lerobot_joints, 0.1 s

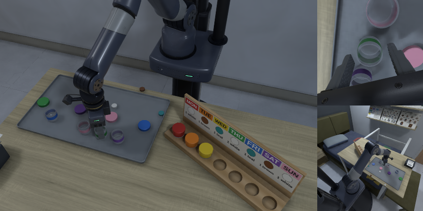R joints 13 50 72 0 57 -136, 576 -119 45, 1 0 -100, -84 -54 -1, 58. Torso joints 505. Base. Camera 1118 302 871, -63 -24 -74, -34 94 -1
{"j1.pos": 13.2, "j2.pos": 50.3, "j3.pos": 72.5, "j4.pos": 0.3, "j5.pos": 57.0, "j6.pos": -135.8, "grip.pos": 53, "t1.pos": 505.0, "forward.pos": 0.0, "left.pos": 0.0, "turn_left.pos": 0.0}

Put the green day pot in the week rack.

{"j1.pos": 13.2, "j2.pos": 51.0, "j3.pos": 72.6, "j4.pos": 0.3, "j5.pos": 56.1, "j6.pos": -135.8, "grip.pos": 33, "t1.pos": 505.1, "forward.pos": 0.1, "left.pos": -0.2, "turn_left.pos": 0.0}
